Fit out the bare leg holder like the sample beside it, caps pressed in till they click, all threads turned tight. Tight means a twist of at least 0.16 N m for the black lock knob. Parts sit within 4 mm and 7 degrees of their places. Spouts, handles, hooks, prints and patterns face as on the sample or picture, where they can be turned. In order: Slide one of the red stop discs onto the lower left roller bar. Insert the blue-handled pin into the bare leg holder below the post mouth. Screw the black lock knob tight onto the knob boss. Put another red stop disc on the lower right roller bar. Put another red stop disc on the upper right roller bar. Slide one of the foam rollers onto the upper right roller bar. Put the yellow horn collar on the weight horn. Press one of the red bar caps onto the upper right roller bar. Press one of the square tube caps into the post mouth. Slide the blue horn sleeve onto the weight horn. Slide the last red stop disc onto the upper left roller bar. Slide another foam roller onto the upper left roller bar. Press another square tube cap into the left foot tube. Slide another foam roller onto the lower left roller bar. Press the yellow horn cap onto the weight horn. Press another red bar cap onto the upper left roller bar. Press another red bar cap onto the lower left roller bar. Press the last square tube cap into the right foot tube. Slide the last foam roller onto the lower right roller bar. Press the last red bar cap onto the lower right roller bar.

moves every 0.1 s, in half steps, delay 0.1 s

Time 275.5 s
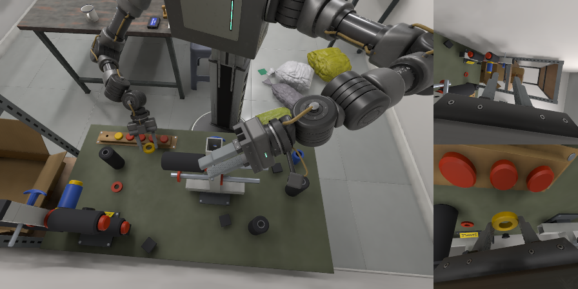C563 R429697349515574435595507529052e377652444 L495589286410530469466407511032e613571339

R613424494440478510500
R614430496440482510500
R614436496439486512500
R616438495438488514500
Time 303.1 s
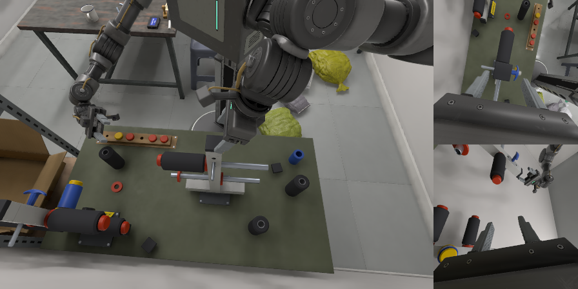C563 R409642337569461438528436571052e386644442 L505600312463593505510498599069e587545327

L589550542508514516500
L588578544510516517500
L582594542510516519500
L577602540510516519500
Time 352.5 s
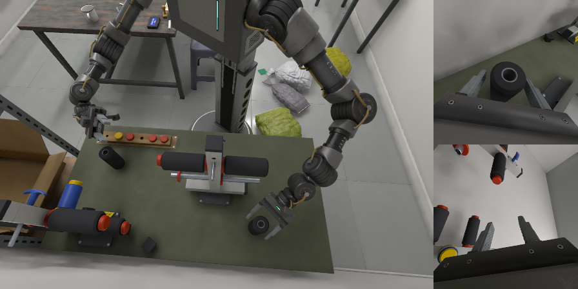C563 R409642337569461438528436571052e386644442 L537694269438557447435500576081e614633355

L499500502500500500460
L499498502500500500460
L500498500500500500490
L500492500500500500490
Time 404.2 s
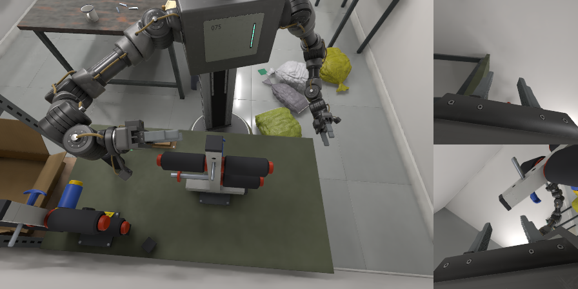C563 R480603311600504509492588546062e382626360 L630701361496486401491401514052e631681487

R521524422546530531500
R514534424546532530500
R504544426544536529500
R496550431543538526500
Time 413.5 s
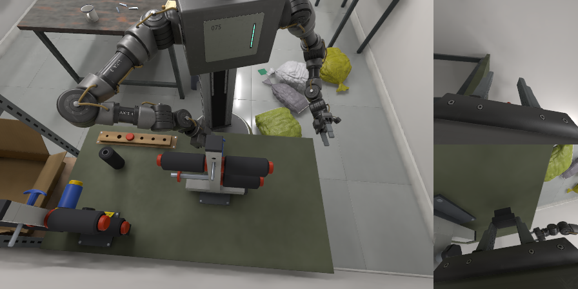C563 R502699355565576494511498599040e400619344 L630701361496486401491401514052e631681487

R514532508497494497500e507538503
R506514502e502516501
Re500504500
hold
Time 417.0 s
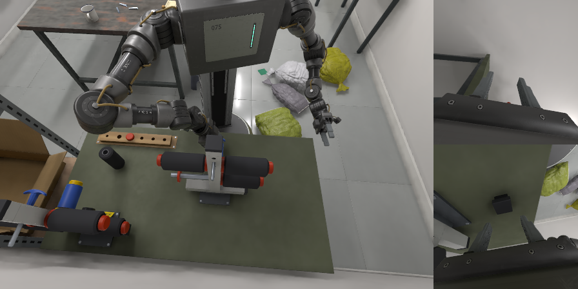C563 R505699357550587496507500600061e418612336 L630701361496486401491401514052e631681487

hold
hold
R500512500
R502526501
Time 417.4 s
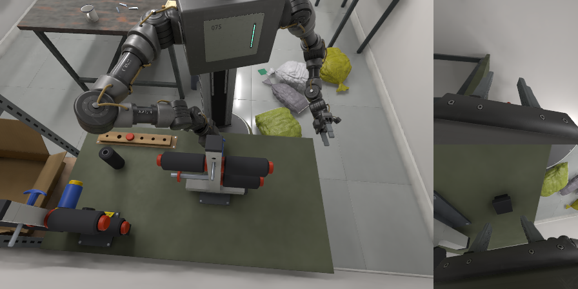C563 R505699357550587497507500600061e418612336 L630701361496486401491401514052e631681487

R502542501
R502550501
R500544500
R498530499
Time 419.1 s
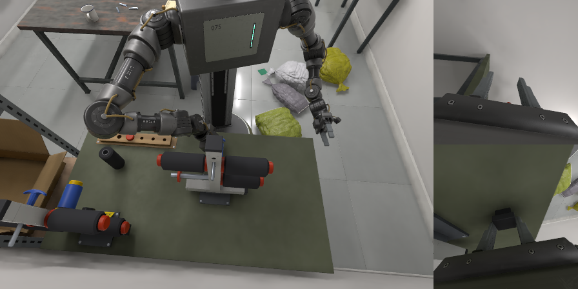C563 R505710357550586496507500600041e418622336 L630701361496486401491401514052e631681487

R488458493488482497500e473472508
R477462487480468496500e455474516
R469472481474458494500
R464482477469452492500
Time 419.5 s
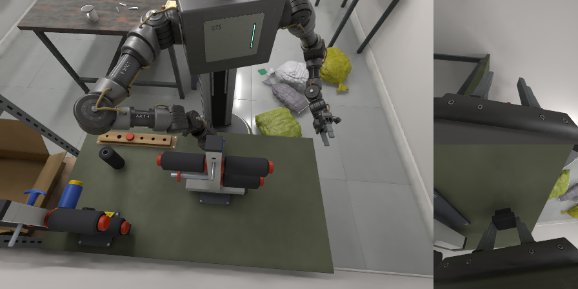C563 R503703355552585496494508599041e413616338 L630701361496486401491401514052e631681487

R461488478466450493500
R460492477464450492500
R460494477464450494500
R459496479462452493500
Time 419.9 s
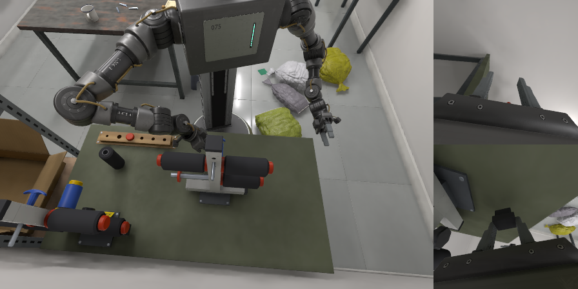C563 R495700350558582496463531587041e398616345 L630701361495486401491401514052e631681487

R459496479460452492500
R460498477460452492500
R460500477460452492500e456496538
R460500475459452494500e462498536
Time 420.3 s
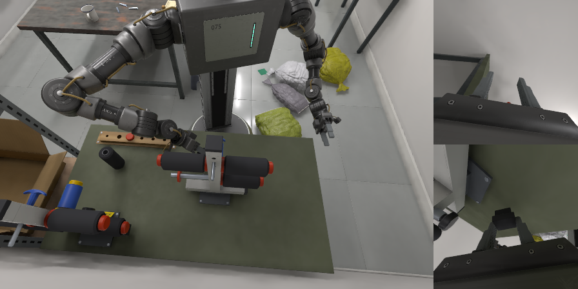C563 R487699346564577495440554559041e386617354 L630701361495486401491401514052e631681487

R460500475457454493500e466502536
R460502475457454493500e469500533
R460504475455456493500
R461504473455456495500
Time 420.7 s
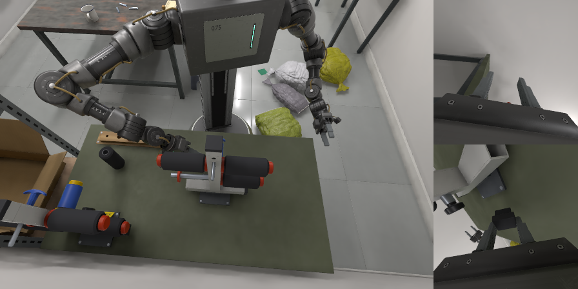C563 R479699341569572495430569519041e379617361 L630701361496486401491401514052e631682487

R461504473455458495500
R464504472453458494500
R464506470453458494500
R467508469453460494500
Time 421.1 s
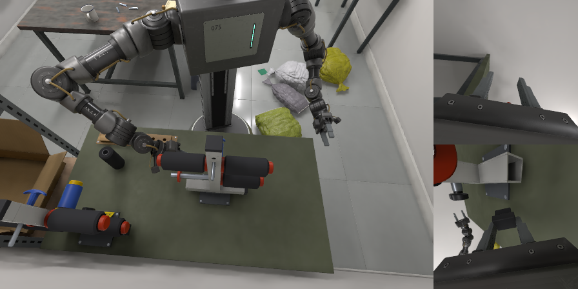C563 R471700335574567494434571476041e375618367 L630701361495486401491401514052e631681487

R468508468451460493500
R470508466450462495500
R471508465450462495500
R476510462450464495500
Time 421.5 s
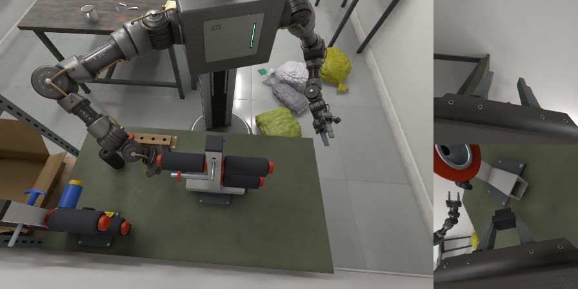C563 R465701329579562494449559437041e373619368 L630701361495486401491401514052e631681487

R482512460448464494500
R489512457448466494500
R494512457448466494500
R501512460450468495500
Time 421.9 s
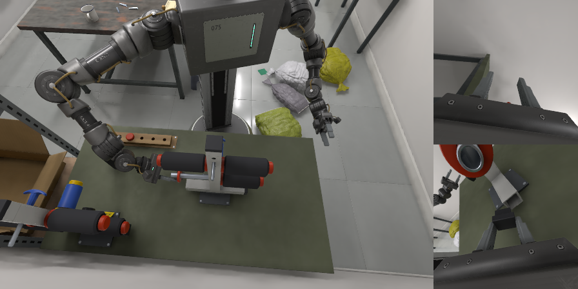C563 R461704321583556494471533410041e375621366 L630701361496486401491401514052e631681487

R504512465457474495500
R507506473467480495500
R505504483477488497500
R504502491489494500500
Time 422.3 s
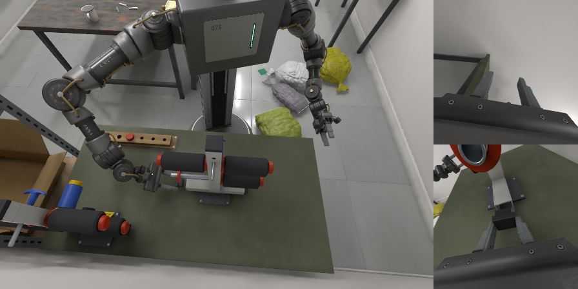C563 R461706313586551494490505401041e380624362 L630701361496486401491401514052e631681487

R501500498
hold
R500500500500500500500
R500500500
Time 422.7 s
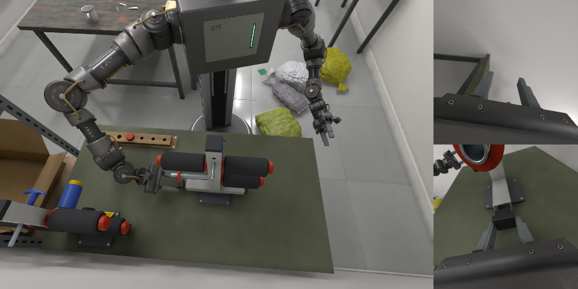C563 R462706312586550494493500400041e381625361 L630701361495486401491401514052e631681487

hold
R504500500
R509502499
R515502500
R522502498499500497500
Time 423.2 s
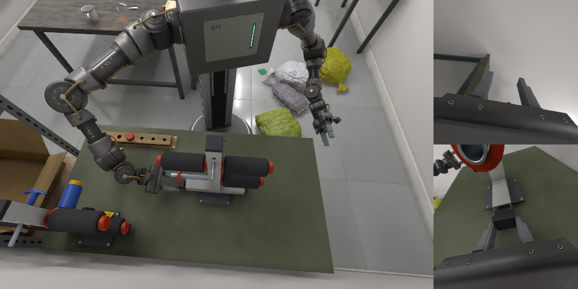C563 R463706312586550494493500400041e381625360 L630701361496486401491401514052e631681487

R529500499
R531500498500500500500
R533498498
R532500496
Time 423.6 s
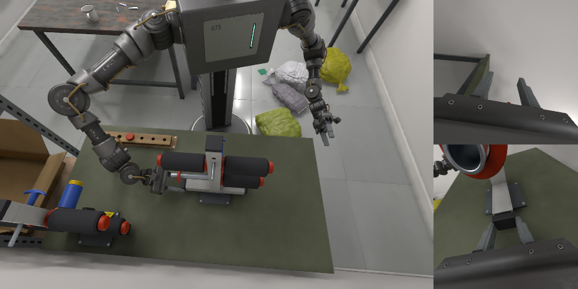C563 R468707312587550494493500400041e383626359 L630701361496486401491401514052e631681487

R536500497
R540500497 L504502500
R540500497 L508506501
hold
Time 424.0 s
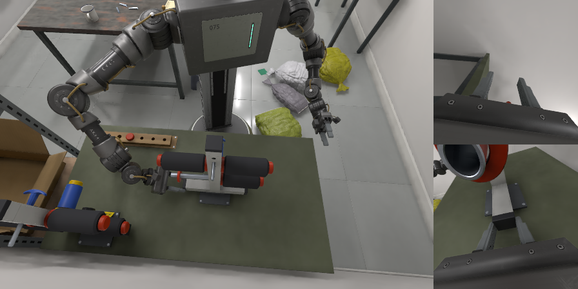C563 R469706312586550493493500400041e384626358 L629701361495486401491402515052e631681487

R540500497 L508506501
hold
R536500497
R520500499
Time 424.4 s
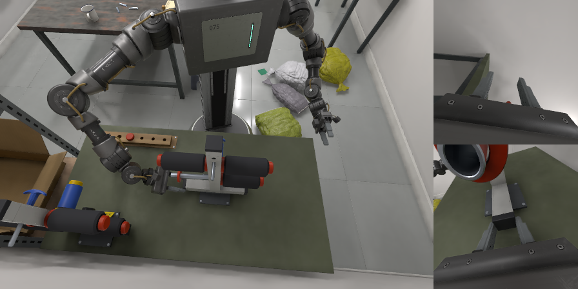C563 R469706312586550493493500400041e384626358 L629701362495486401491402515052e631681487

R502500501 L508504497
R498500499
R497500501 L500500496
R498500499
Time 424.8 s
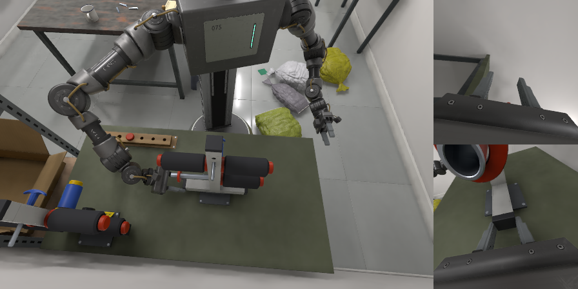C563 R469706312586550494493500400041e383626358 L631701362496486401491401514052e631681488

R498500499 L495500496
R496500500
R496500500501498498515
hold
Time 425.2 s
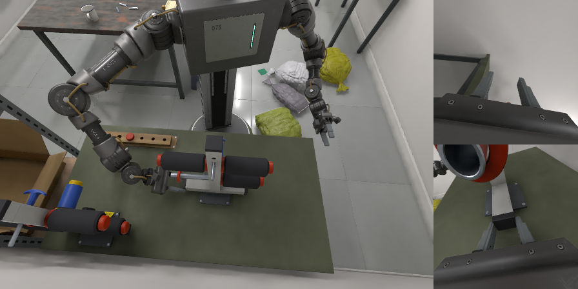C563 R469706312586550493493500400041e383626358 L630701361496486401491401514052e631682487

R496500500
hold
R503500499 L501500503
hold
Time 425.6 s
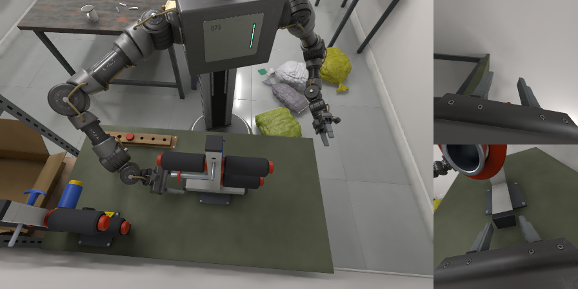C563 R468707312587550494493500400056e383626359 L629701361495486401491401514052e631682487

R497498501 L502500501
R486496503
R468488504499504502525 L500500500
R450476506501510503500
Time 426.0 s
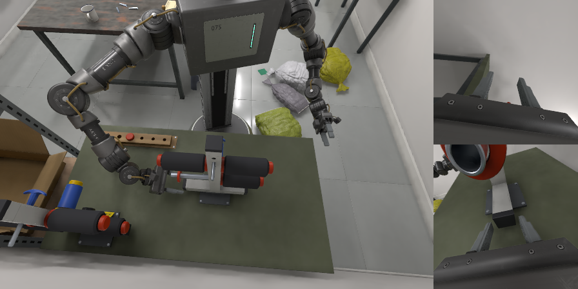C563 R466706312587550494493500400056e383626359 L630701361495486401491401514052e631681487

R434456508502520505500
R420436511505532509500
R412424516506544511500
R405418522507554514500
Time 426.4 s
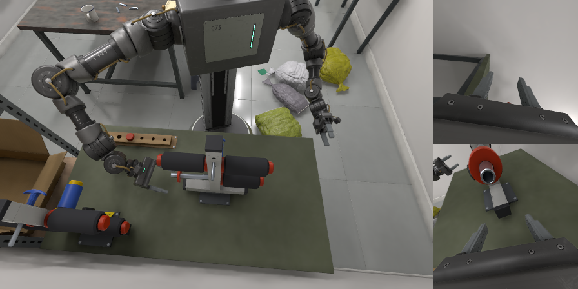C563 R452696313582554480476502403081e372620370 L630701361495486401491401514052e631681487

R398420528508558512500
R392424532505560509500
R388440537504560506500
R384454541502560505500e475512647
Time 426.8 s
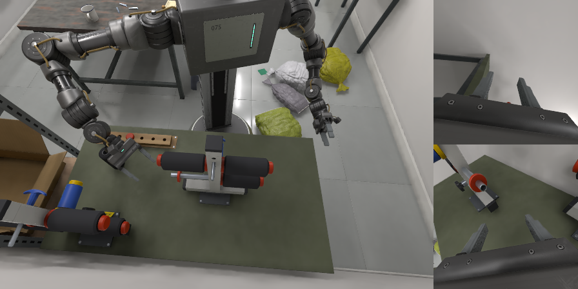C563 R431681319564561453439502421081e358614399 L630701361495486401491401515052e631681487

R378470545498560504500e486520652
R376486551496560500500e499522646
R379500553494558500500e511522634
R388510547493554497500
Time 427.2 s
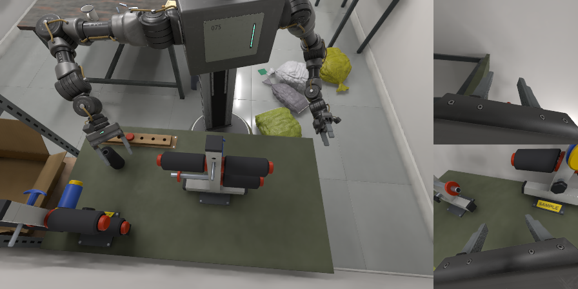C563 R406675329537561430412500453081e354617429 L630701361495486401491401514052e631681487

R409512539493544497500
R435512528494530498500
R464506514497516501500
R485504505500508500500
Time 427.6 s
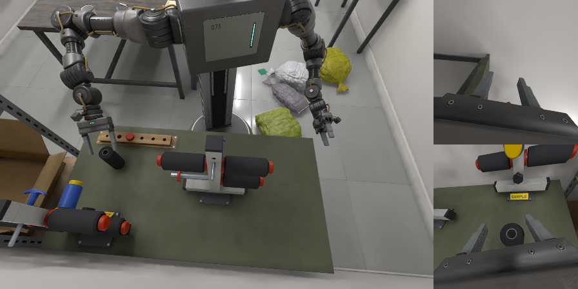C563 R390677336518557420402500479081e357621448 L630701361495486401491401514052e631681487

R496502500
R500500500500500500500
R500500500
R502502501
R500512500
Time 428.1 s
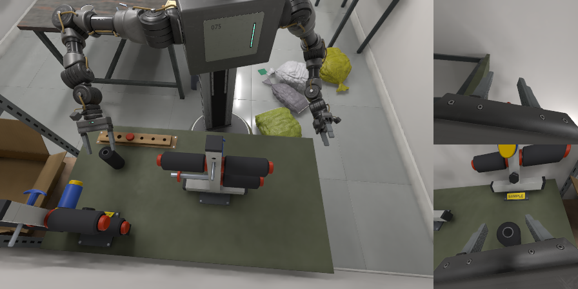C563 R388678336516557420402500481081e358621450 L630701361496486401491401514052e631681487

R501522498500498500500
R503540499
R502552501499496502500e502530494
R500556500
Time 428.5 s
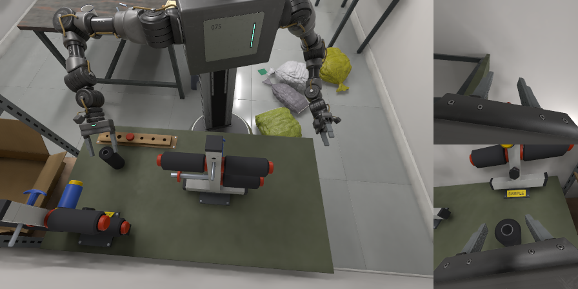C563 R389684336517557420402500480081e358623449 L630701361495486401491401514052e631681487

R500552500
R500540500
R502526501
R502512501
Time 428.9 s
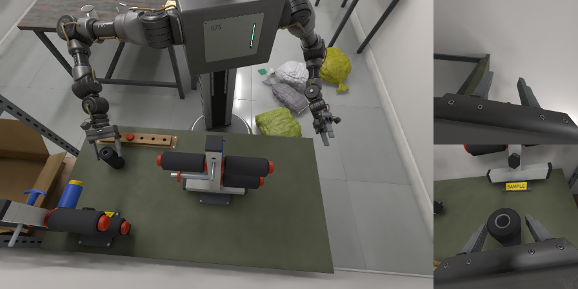C563 R389693336517557420402499479081e358628447 L630701361496486401491401514052e631681487

hold
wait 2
R500500500500500500460
R500500500500500500460
R500500500500500500460
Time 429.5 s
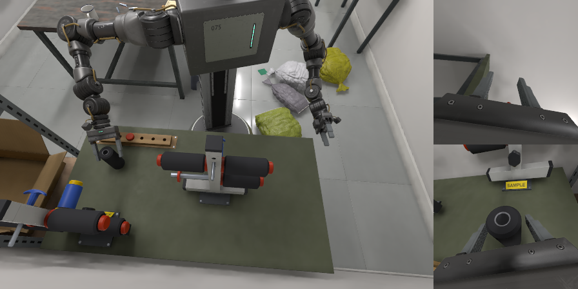C563 R389694336517557420402499478081e358629447 L630701361496486401491401514052e631681487

hold
R500500500500500500460
R500500500500500500490
R500494500501500498490
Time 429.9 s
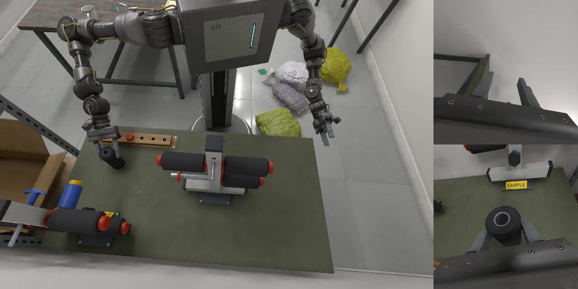C563 R389694336517557420402499478057e358629447 L630701361496486401491401514052e631681487

R500482500501500498490
R505466498502502494500
R511452494504508484500
R520446489509514473500e495480491
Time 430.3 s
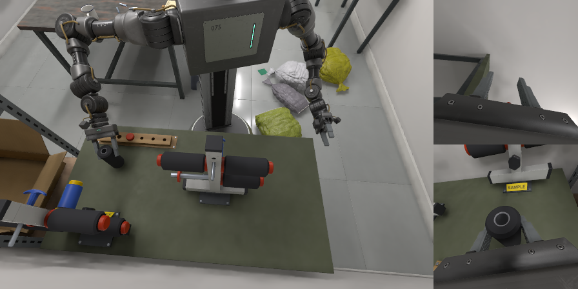C563 R390690336518558420402503480057e358627447 L630701361496486401491401514052e631681487

R529450482514518460500
R538460476517522453500
R544468471519524447500
R547476469521524448500
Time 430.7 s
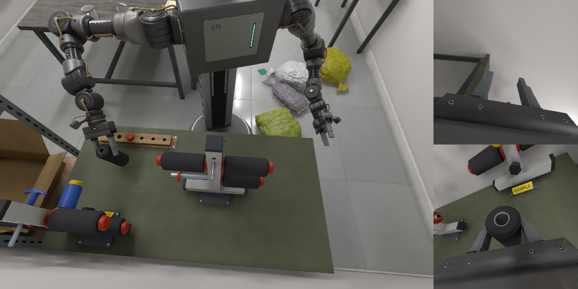C563 R396680332524560423405531495057e356622443 L630701361495486401491401514052e631681487

R550482468524524447500e491492442
R550490466526526448500e492494439
R551496465525528450500e496498436
R555500466527528450500
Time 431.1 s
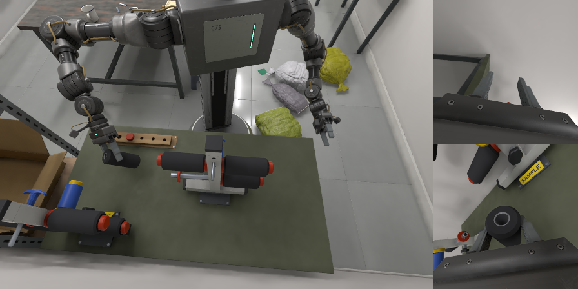C563 R406677325533562429424562518057e355620431 L630701361496486401491401514052e631682487

R554504468528526451500
R555504471528526451500
R554504472530526452500
R555504475532528453500
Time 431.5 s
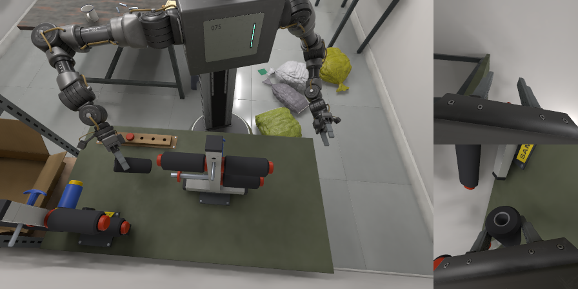C563 R417678319541563434453577544057e355618417 L630701361496486401491401514052e631681487

R558502474534528453500
R557502478533526457500
R554500479531524461500
R545498486526520467500
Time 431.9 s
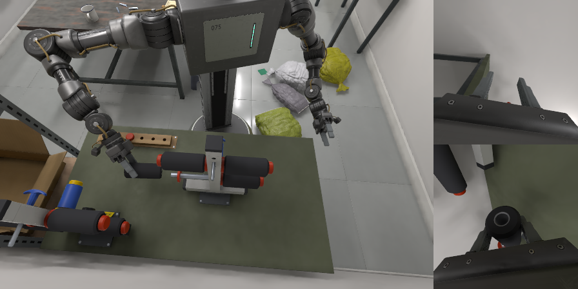C563 R428679314549563440488573567057e357615404 L630701361496486401491401514052e631681487

R532498491521514476500
R517498494512510486500
hold
R502500501
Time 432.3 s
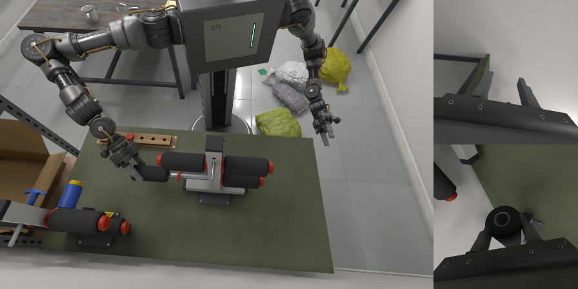C563 R434678312553563443505564576057e358614397 L630701361496486401491401514052e631681487

hold
hold
R503498499501500498500
R507498499
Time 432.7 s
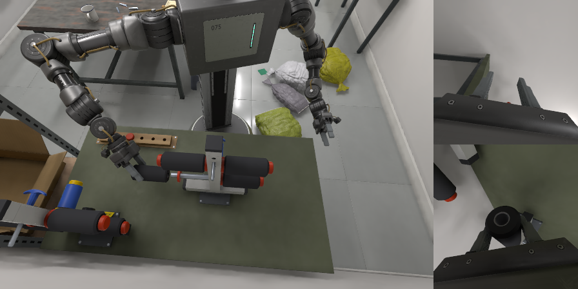C563 R434678312553563443505565576057e359614396 L630701361495486401491401514052e631681487

R513498499
R522500500
R533500498
R546500497
